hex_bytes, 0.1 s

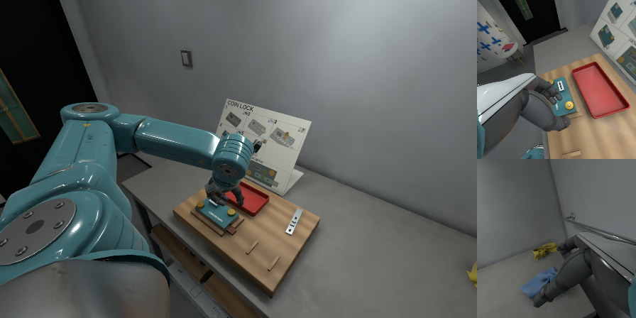R 443 344 -104, -16 53 83, 97 -6 22, 96, tips 15 -12 123, 21 106 124, 4 106 125. L -20 419 417, 37 92 14, 85 -28 -45, 38, tips 15 -20 124, 24 -73 126, 6 -74 125. Base. Head 55 34. Camera 570, 0 55 83, 100 0 0

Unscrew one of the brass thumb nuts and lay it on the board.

8008008008008008000008008008008008008008008008008107F08157E677494AA4A8007D7800800800800800800800800800800800800
